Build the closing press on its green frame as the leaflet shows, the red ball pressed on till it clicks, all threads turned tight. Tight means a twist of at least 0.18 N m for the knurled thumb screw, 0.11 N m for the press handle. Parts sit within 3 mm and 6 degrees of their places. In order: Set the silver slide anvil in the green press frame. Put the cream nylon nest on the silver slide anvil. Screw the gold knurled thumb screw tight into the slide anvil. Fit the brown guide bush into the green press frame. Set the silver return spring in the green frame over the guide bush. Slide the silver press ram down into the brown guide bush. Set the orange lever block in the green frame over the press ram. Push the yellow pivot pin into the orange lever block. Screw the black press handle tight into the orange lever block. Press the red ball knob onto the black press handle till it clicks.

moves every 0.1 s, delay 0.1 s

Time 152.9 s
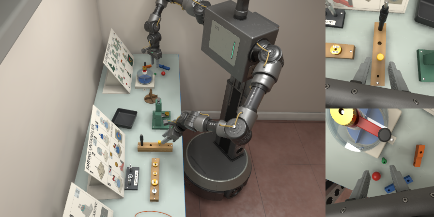C545 R490827690501600493439506579044e510709728 L505826518443582509516500599039e588749467

R460521540504510500500
R466518529504509500500
R476514517503507501500e483510486
R487508508502504501500
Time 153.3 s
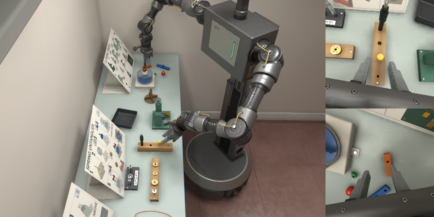C545 R475836707501600498451502587044e504714724 L505826518443582509516500599039e588749467

hold
hold
hold
hold
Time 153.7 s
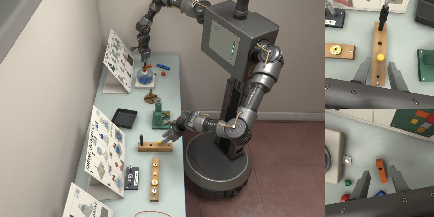C545 R471838709500600500454500589044e502715722 L505826518443582509516500599039e588749467

R500510500500501500497
R501521500500501500486
R501526500
R500523500500500500500
